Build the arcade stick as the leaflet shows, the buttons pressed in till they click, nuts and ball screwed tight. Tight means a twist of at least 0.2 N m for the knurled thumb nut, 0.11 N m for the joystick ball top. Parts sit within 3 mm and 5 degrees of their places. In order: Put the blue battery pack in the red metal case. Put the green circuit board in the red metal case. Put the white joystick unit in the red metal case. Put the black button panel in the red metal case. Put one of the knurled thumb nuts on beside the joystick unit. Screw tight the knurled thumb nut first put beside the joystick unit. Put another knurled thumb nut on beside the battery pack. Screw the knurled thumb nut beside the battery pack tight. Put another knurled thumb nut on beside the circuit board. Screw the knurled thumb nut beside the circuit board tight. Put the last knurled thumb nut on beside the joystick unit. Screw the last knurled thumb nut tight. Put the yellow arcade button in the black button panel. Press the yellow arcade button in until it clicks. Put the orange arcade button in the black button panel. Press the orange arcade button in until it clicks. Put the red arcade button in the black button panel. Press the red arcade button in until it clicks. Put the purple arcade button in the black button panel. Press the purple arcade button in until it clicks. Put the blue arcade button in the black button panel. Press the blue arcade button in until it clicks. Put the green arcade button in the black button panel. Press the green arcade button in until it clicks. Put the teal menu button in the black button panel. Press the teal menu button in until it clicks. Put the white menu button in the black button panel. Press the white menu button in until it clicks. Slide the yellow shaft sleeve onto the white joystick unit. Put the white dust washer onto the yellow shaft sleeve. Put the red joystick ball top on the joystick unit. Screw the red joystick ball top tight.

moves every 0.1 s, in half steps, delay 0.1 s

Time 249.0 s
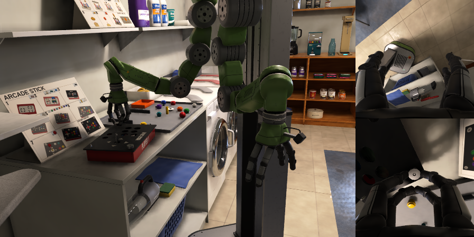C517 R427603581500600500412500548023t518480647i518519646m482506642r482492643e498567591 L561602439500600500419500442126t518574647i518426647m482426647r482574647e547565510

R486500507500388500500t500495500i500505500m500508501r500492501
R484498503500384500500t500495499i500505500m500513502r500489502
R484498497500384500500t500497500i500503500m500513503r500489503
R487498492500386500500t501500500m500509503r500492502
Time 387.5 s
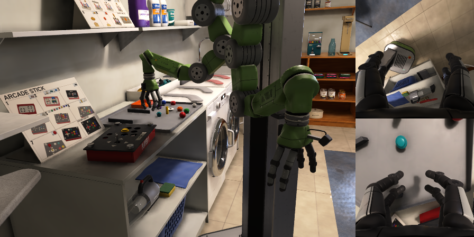C517 R464601636500600499574499433045t518469647i518531646m482531647r482470646e526551593 L574602433500600500421500438126t518574647i518426647m482426647r482574647e557567502

R596504587502492499500
R602502581504494499500
R594502582504494499500
R577502588502494499500
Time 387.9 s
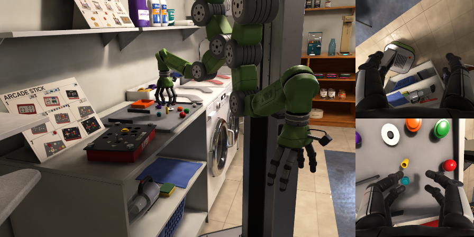C517 R484601655500600499578500437045t518469647i518531646m482531647r482470646e529550594 L574602433500600500421500438126t518574647i518426647m482426647r482574647e557567502

R557502573501494497500
R537502553
R519500529
R507500508
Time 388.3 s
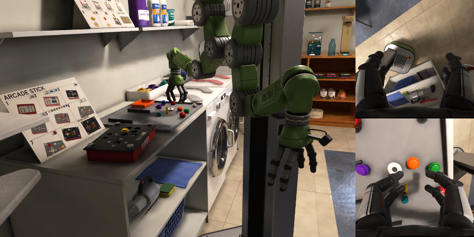C517 R495602669500600499580499440045t518469647i518531646m482531647r482470646e527549600 L574602433500600500421500438126t518574647i518426647m482426647r482574647e557567502

hold
hold
hold
hold
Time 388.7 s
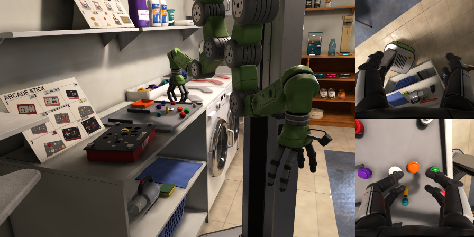C517 R495602669501600500580499440045t518469647i518531646m482531647r482470646e527549600 L574602433500600500421500438126t518574647i518426647m482426647r482574647e557567502

hold
hold
hold
R499498498
hold
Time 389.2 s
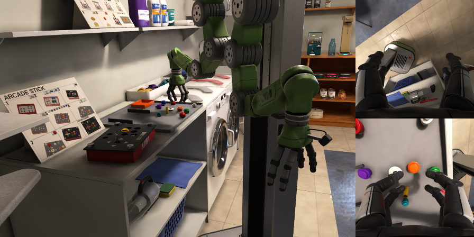C517 R495602669501600500580499439045t518469647i518531646m482531647r482470646e527549600 L574602433500600500421500438126t518574647i518426647m482426647r482574647e557567502

hold
R500500500
hold
R500510500
R498526501501498502500
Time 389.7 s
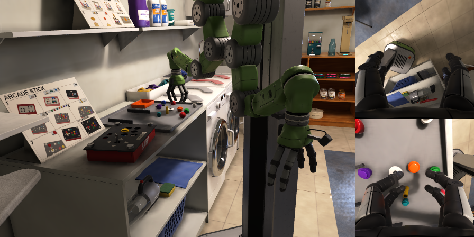C517 R495602669501600500580500439045t518469647i518531646m482531647r482470646e527549600 L574602433500600500421500438126t518574647i518426647m482426647r482574647e557567502

R498540501
R500544500
R500540500
R499532498
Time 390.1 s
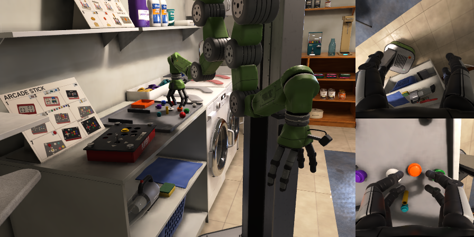C517 R495612669500600500580500440045t518469647i518531646m482531647r482470646e527553600 L574602433500600500421500438126t518574647i518426647m482426647r482574647e557567502

R499520498
R502508499
hold
hold
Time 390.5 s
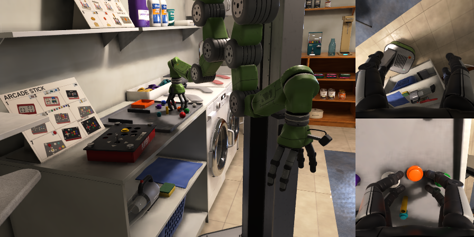C517 R495615669500600500580500440045t518469647i518531646m482531647r482470646e527554600 L574602433500600500421500438126t518574647i518426647m482426647r482574647e557567502

hold
hold
Rt500506500i500495500m500494500r500505500
Rt500512500i500489500m500489500r500511500
Rt500513500i500488500m500488500r500512500
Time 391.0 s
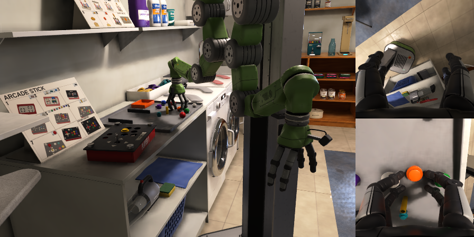C517 R495615669500600500580500440032t518477647i518525647m482524647r482476647e528554600 L574602433500600500421500438126t518574647i518426647m482426647r482574647e557567502

Rt500506500i500494500m500495500r500506500
Rt500500499i500501500m500495500r500505500
Rt500506498i500493498m500496499r500503499
Rt500511497i500486496m500490497r500509497
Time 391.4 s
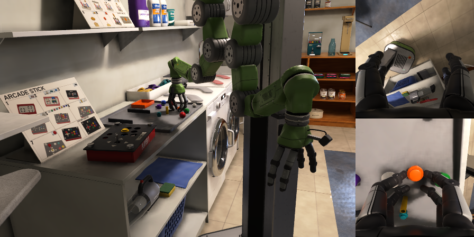C517 R495615669500600500580500440031t518478647i518525647m482518647r482482646e528554600 L574602433500600500421500438126t518574647i518426647m482426647r482574647e557567502

Rt500515495i500480493m500486494r500514494
R500486500i500479493m500488495
R500460500
R491434486500496500500i500480493m500497499r500502499
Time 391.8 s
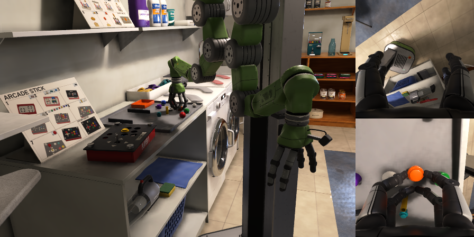C517 R495611669500600500580500440029t518480647i518525647m482506642r482493642e527553600 L574602433500600500421500438126t518574647i518426647m482426647r482574647e557567502

R475420464500490500500
R455434437500482500500
R436468414497474499500
R417492408497470499500e502492476
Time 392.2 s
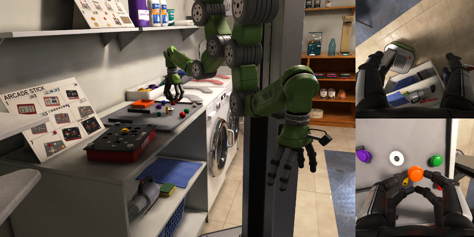C517 R486598657500600501587501451029t518480647i518524647m482506642r482493642e528548594 L574602433500600500421500438126t518574647i518426647m482426647r482574647e557567502

R402500418498468501500e489496493
R400502420498470501500e483500500
R410504413498470501500e484502497
R422502398498470501500e490504491
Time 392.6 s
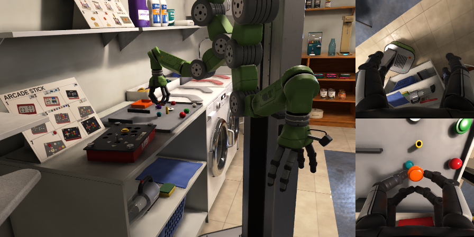C517 R465598639501600501596500472029t518480647i518524647m482506642r482493642e526548593 L574602433500600500421500438126t518574647i518426647m482426647r482574647e557567502

R434502389498470501500e494504487
R442500382499470503500e495504487
R452502381497470503500e497504486
R462502378496470501500e497504486
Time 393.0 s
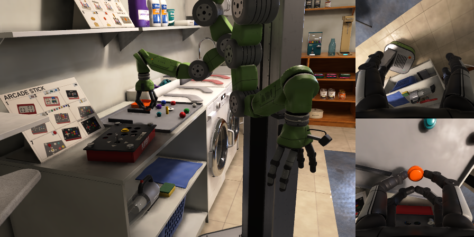C517 R452599611500600501600500497029t518480647i518524647m482506642r482493642e524549590 L574602433500600500421500438126t518574647i518426647m482426647r482574647e557568502

R471502374498470501500e497504486
R481502373498470501500e499504485
R491502372498468501500e502504487
R502500372498468501500e502504487
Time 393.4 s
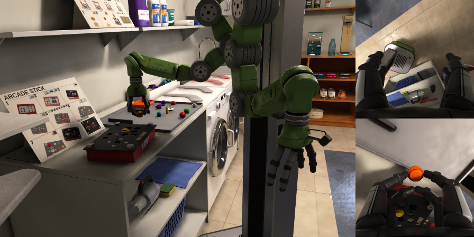C517 R448599587500600501599499517029t518480647i518524647m482506642r482493642e524549587 L574602433500600500421500438126t518574647i518426647m482426647r482574647e557568502

R512500371496468501500e504504486
R514502375496470501500e495502485
R506502382497470499500
R499502399497474499500
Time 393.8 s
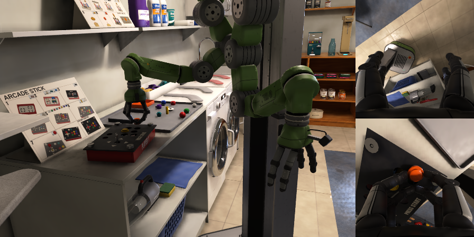C517 R450599561500600501592500539029t518480647i518524647m482506642r482493642e522549583 L574602433500600500421500438126t518574647i518426647m482426647r482574647e557568502

R497500425498482501500
R497500454498490501500
R500500481
R501500497498498501500
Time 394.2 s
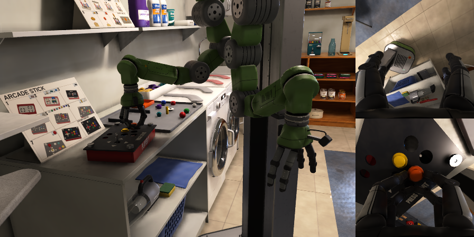C517 R449600549500600501588500547029t518480647i518524647m482506642r482493642e518549580 L574602433500600500421500438126t518574647i518426647m482426647r482574647e557568502

hold
hold
hold
hold
R500502500
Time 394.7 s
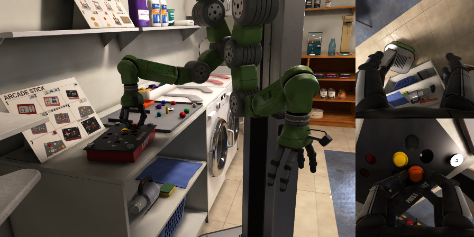C517 R449600549500600500588500547029t518480647i518524647m482506642r482493642e518550580 L574602433500600500421500438126t518574647i518426647m482426647r482574647e557568502

R500506500
R502508499
R502508499
R500508500
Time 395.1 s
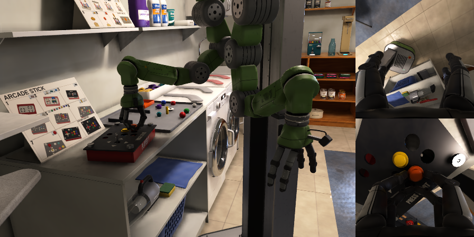C517 R449601549500600500588500547029t518480647i518524647m482506642r482493642e518550580 L574602433500600500421500438126t518574647i518426647m482426647r482574647e557568502

R501510502
R501508502
R503508501
hold
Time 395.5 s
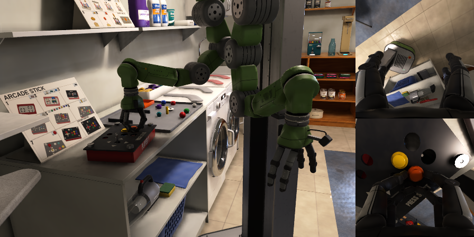C517 R449603549500600500588500547028t518481647i518524647m482506642r482493642e519551580 L574602433500600500421500438126t518574647i518426647m482426647r482574647e557568502

hold
hold
Rt500506498i500490497m500499499r500501499
R500502500t500499500i500499500m500499500r500501500
Ri500501500m500501500r500499500
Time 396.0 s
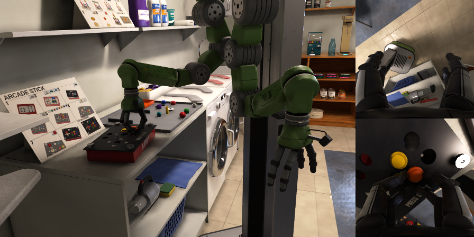C517 R449604549500600500588500547029t518480647i518525646m482506642r482493642e519551580 L574602433500600500421500438126t518574647i518426647m482426647r482574647e557568502

Rt500498500i500501500m500502500r500498500
R501502502t500498500i500502500m500503500r500497500
Rt500497500i500503500m500503500r500497500
Rt500494500i500506500m500512502r500489502
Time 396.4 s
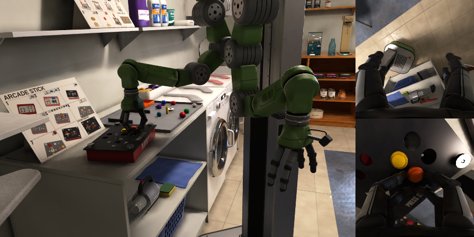C517 R449604549500600500588500547032t518478646i518526646m482509642r482490642e519551580 L574602433500600500421500438126t518574647i518426647m482426647r482574647e557568502

Rt500493500i500507500m500514503r500487503
Rm500512503r500488503
Ri500505501m500508503r500493503
R503496501t500499500i500501501m500505502r500495502
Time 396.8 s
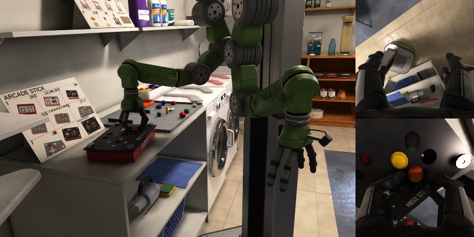C517 R449604549500600500588500547043t518472646i518531646m482523646r482477645e519551580 L574602433500600500421500438126t518574647i518426647m482426647r482574647e557568502

R503488503t500501500i500497501
R503486503t500502500i500495500
Ri500495500
Rt500503500i500495499m500495499r500505499
